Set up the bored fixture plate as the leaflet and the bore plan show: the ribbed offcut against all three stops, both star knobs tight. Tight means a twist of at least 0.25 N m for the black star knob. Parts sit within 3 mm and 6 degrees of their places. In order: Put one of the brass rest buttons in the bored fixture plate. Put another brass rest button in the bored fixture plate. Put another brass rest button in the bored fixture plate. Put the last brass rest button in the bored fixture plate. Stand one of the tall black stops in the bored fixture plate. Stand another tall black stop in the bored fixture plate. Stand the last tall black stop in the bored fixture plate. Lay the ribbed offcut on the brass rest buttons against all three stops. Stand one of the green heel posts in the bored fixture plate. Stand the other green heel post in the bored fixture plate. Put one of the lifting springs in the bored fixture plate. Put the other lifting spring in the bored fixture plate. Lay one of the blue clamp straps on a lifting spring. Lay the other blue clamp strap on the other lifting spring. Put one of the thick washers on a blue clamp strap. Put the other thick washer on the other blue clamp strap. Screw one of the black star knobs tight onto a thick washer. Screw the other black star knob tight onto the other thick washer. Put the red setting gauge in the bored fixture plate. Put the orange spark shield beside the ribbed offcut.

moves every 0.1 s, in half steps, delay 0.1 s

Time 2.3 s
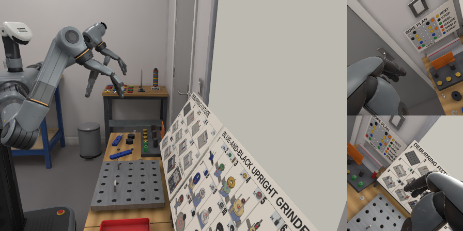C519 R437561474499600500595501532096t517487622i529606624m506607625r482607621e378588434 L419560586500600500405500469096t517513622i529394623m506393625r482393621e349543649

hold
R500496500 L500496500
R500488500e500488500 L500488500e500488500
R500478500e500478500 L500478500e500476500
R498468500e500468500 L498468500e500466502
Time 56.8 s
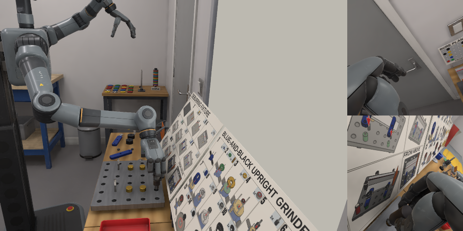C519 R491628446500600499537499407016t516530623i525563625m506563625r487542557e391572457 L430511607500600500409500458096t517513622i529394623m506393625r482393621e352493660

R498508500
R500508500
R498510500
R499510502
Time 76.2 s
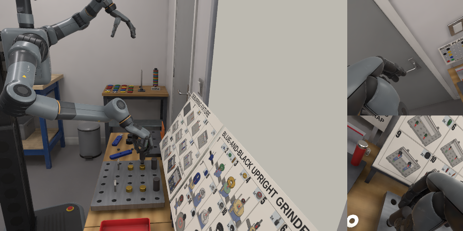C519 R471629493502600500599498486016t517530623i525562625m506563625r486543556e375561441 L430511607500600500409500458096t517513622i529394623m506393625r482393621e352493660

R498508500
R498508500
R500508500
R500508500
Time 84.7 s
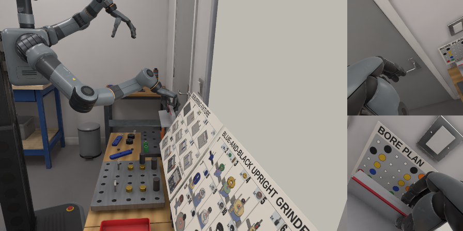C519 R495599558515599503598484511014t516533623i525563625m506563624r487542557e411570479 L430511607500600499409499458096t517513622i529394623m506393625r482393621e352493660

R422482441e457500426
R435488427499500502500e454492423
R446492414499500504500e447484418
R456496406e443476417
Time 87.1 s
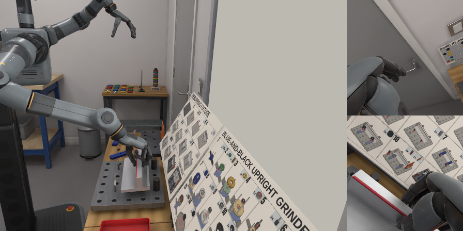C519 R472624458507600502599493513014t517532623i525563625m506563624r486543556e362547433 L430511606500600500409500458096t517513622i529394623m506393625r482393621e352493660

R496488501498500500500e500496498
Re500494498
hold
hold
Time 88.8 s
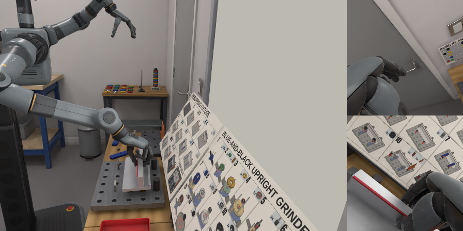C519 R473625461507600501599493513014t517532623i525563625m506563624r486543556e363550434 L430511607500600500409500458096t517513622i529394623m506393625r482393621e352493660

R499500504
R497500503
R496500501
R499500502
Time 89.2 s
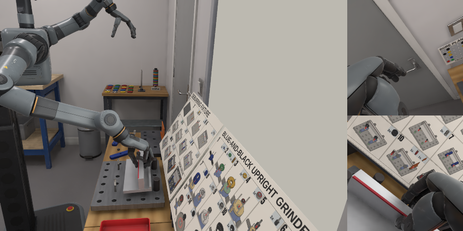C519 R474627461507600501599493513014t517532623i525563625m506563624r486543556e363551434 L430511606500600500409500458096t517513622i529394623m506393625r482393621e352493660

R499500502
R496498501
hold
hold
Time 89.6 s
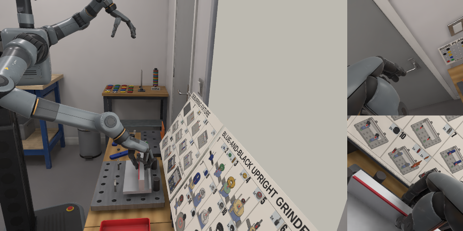C519 R474628461507600501599493513014t517533623i525563625m506563624r486543556e364553435 L430511607500600500409500458096t517513622i529394623m506393625r482393621e352493660

hold
R499494502
R501494506
R504492509
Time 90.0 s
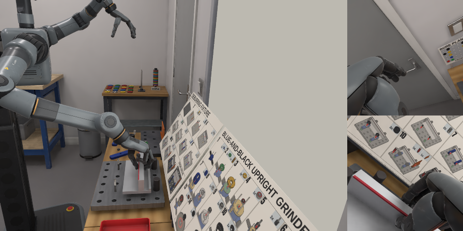C519 R474628461507600501599493513014t517533623i525563625m506563624r486543556e364553435 L430511607500600500409500458096t517513622i529394623m506393625r482393621e352493660

R505492511
R507492511
R507492511
R506492509
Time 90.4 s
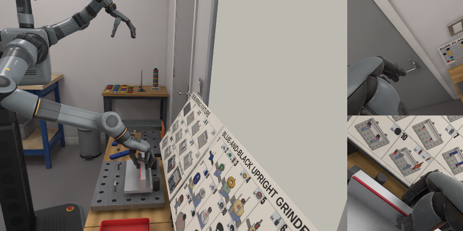C519 R475628463507600501599493513014t517533623i525563625m506563624r486543556e365553435 L430511606500600500409500458096t517513622i529394623m506393625r482393621e352493660

hold
hold
hold
R499490502500500500500
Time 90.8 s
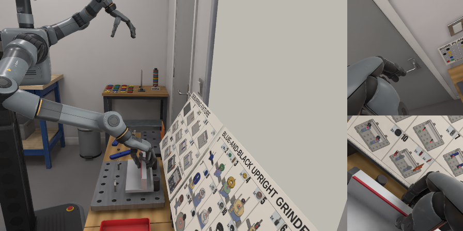C519 R476628463507600501599493513014t517533623i525563625m506563624r486543556e366554436 L430511606500600500409500458096t517513622i529394623m506393625r482393621e352493660

hold
hold
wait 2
R497490503500500500500
hold
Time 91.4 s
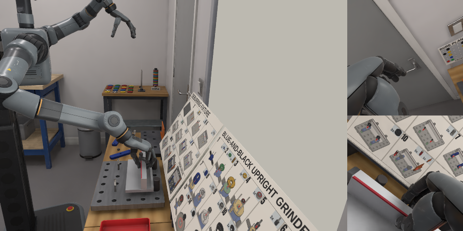C519 R476628463506600501599494513014t517533623i525563625m506563624r486543556e366554436 L430511606500600500409500458096t517513622i529394623m506393625r482393621e352493660

hold
hold
R499498502t503523492i499488496m500490496
Rt501505498i500497499m500498499
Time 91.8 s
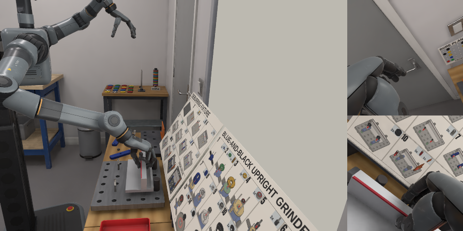C519 R476628463506600501599494513014t517532623i525563625m506563624r486543556e366554436 L430511606500600500409500458096t517513622i529394623m506393625r482393621e352493660

Rt500499500i500501500m500501500
Rt500499500i500501500m500501500
Rt500499500i500502500m500502500
Rt501499500i500503500m500503500
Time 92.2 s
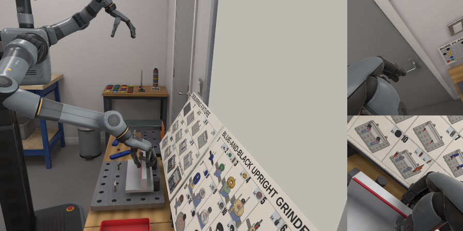C519 R476628464506600501599494513018t516530623i525564625m506565625r486543556e366554436 L430511607500600500409500458096t517513622i529394623m506393625r482393621e352493660

Rt501493500i501506500m500507500r500499502
Rt501492500m500505500r500499505
Rt500495500m500503500r500499505
Rr500499505
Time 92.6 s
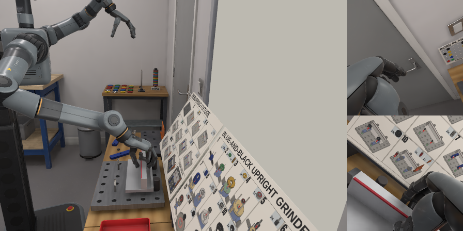C519 R476628464506600501599494513031t517523623i526570625m506571625r487542560e366554436 L430511607500600500409500458096t517513622i529394623m506393625r482393621e352493660

R500494500r500499505
R500474502501500498500r500499505
R500458510
R496458532
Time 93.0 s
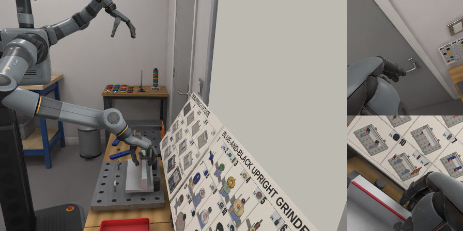C519 R476625464507600501599493513031t517523623i526571625m506571625r487541566e366553435 L430511607500600500409500458096t517513622i529394623m506393625r482393621e352493660

R490468560
R484488593499500502500
R484502617499500504500
R486508627499500504500e534546531
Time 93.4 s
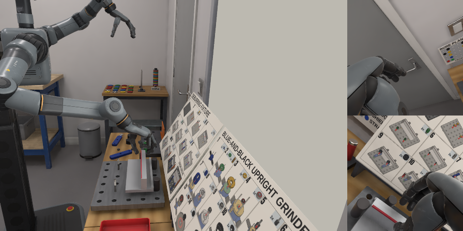C519 R473620479506600501599494513031t517523623i526571625m506571625r487541567e366555436 L430510607500600500409500458096t517513622i529394623m506393625r482393621e352493660

R488514629499500504500
R490522628501500504500
R493528623501500504500
R498532616501500504500
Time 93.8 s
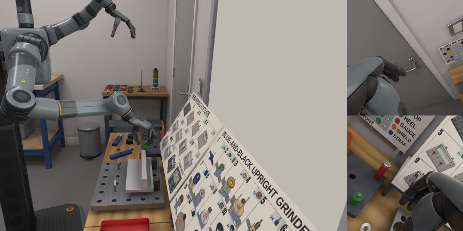C519 R471623507503600500599497513031t517523623i526571625m506571625r487541567e374566444 L430511607500600500409500458096t517513622i529394623m506393625r482393621e352493660

R500534601501500504500
R501536570
R501534539
R499520515
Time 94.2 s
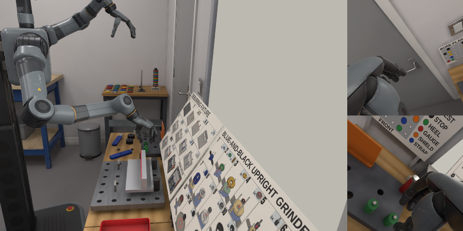C519 R471630526501600500599499513031t517523623i526571625m506571625r487541567e382577457 L430511607500600500409500458096t517513622i529394623m506393625r482393621e352493660

hold
hold
hold
hold
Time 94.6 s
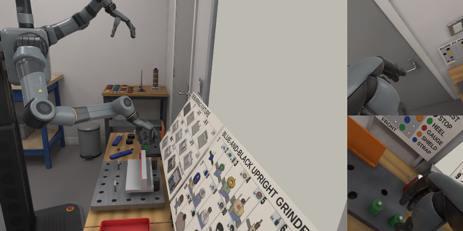C519 R471632527501600501599499513031t517523623i526571625m506571625r487541567e382579459 L430510607500600500409500458096t517513622i529394623m506393625r482393621e352493660

hold
R502502500
R501502498
hold
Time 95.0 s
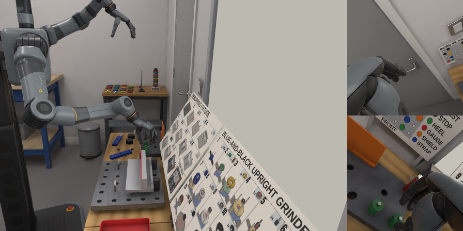C519 R472632527501600501599499513031t517523623i526571625m506571625r487541567e382579459 L430511607500600500409500458096t517513622i529394623m506393625r482393621e352493660

hold
hold
R500516498499500502500i500499500e504500499
R497532497t500505499i500497499m500498499r500500499e503502503
R498536499t500502500i500498500m500498500r500499500
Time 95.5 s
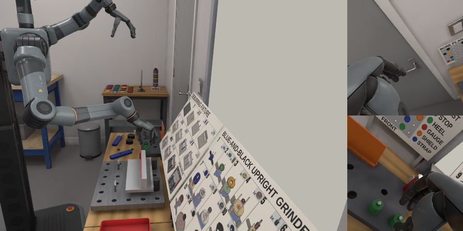C519 R472634527501600500599499513031t517523623i526571625m506571625r487541567e382579459 L430511607500600500409500458096t517513622i529394623m506393625r482393621e352493660

R498530500t500504500i500498500m500498500
R500518500t501507499i500496499m500496499r500500498
Rt500499500i500501500m500501500r500501500
Rm500501500r500500501
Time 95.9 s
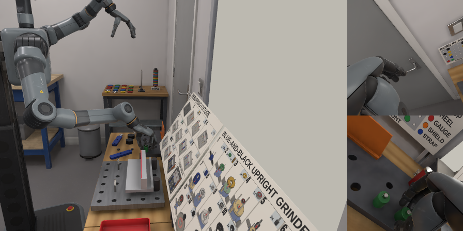C519 R471640526500600500599500513024t517528623i525567624m506568624r487540566e382580460 L430511607500600500409500458096t517513622i529394623m506393625r482393621e352493660

Rm500502501
Rt500501500i500498500m500498500
Rt500508500i499492500m500492500
Rt500501500i500498500m500499500
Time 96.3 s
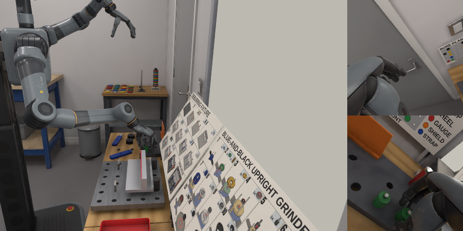C519 R471640527500600500599500513025t517526623i525568625m506568624r487540567e382580460 L430511607500600500409500458096t517513622i529394623m506393625r482393621e352493660

Rt500506499i500497499m500497499r500500498
Rt500498500i500496500m500499500r500501500
Rt500498500i500496500m500501500
Rt500497501i500497501r500500501
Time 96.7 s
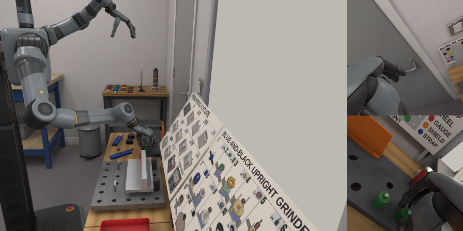C519 R471640527500600500599500513018t517530623i525563624m506565624r487540566e382580460 L430511607500600500409500458096t517513622i529394623m506393625r482393621e352493660

Rt500502500i500499500m500499500
Rt501509499i500497499m500495499r500500498
Rt501516495i500494497m500492497r500500497
Rt501514496r500500497
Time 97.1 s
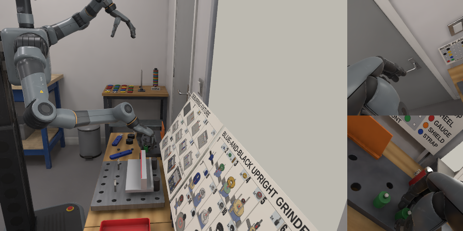C519 R471640527500600500599500513016t517530623i525561625m506564624r487540567e382580460 L430511607500600500409500458096t517513622i529394623m506393625r482393621e352493660

Rt501511497i499494498m500494498r500500497
R500496500r500500497
R498484500r500500497
R498468500r500500497
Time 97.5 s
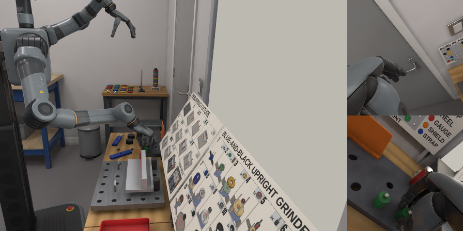C519 R471640527500600500599500513014t517532623i525561624m506563624r487540562e382580460 L430511607500600500409500458096t517513622i529394623m506393625r482393621e352493660

R500460500
R499458494500502500500m500494498r500501497
R487458474500508500500t501512497i499494498m500493498
R477462448500514500500t502513496i499493498r500501498
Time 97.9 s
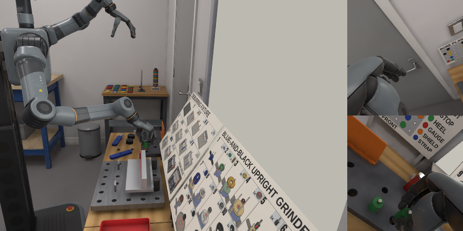C519 R471632526500600500599500512014t517531623i525560624m506563624r487541559e382578458 L430511607500600500409500458096t517513622i529394623m506393625r482393621e352493660

R465466418500520500500t502515496i499492498m500492497r500501498
R460468397500526500500t502516495m500491496r500501499e437466443
R461474382498530500500i499491497r500501499e431462447
R464480377498532499500t502516495e425466457
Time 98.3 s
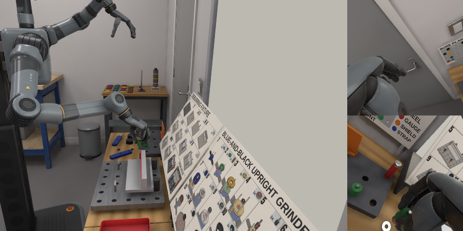C519 R464625510500600500600500498013t517532623i525560625m506563624r487542557e372573449 L430511607500600499409500458096t517513622i529394623m506393625r482393621e352493660

R467486376500532498500e422468466
R467494376500532498500e424472475
R463500375498532500500
R459506374498532500500
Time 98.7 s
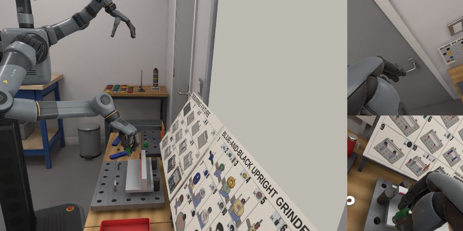C519 R457622483502600500597499474013t517532623i525560624m506562624r486543556e355566441 L430511607500600500409500458096t517513622i529394623m506393625r482393621e352493660

R457510377498532499500
R457514377498532499500e436484501
R459520384498530499500e450486504
R465524399498526499500
